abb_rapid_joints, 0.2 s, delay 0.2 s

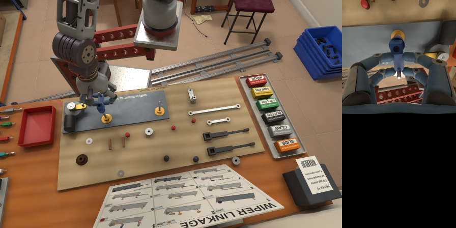R joints 108 29 114 0 37 57, 141 -476 887, 0 0 -100, -96 -26 0, 15, tips 18 -17 130, 18 14 130, -18 14 130, -18 -15 130. Torso joints 381. Base. Camera 405 -814 1508, 0 46 -89, 99 11 5
MoveAbsJ [107.6,28.7,113.9,-0.3,37.2,57.4], vmax, fine, tool0;
g_MoveTo 14.9;
Set_thumb [18.4,-16.6,129.9];
Set_index [18.4,14.3,130.1];
Set_middle [-18.4,14.4,129.9];
Set_ring [-18.4,-14.9,129.9];
Set_torso [380.7];
Set_base [0.0,0.0,0.0];

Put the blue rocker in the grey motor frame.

MoveAbsJ [107.6,33.6,114.9,-0.3,31.3,57.4], vmax, fine, tool0;
g_MoveTo 0.3;
Set_thumb [18.4,-9.7,126.6];
Set_index [18.4,4.1,124.3];
Set_middle [-18.4,2.8,123.6];
Set_ring [-18.4,-2.9,123.5];
Set_base [0.1,0.1,0.0];
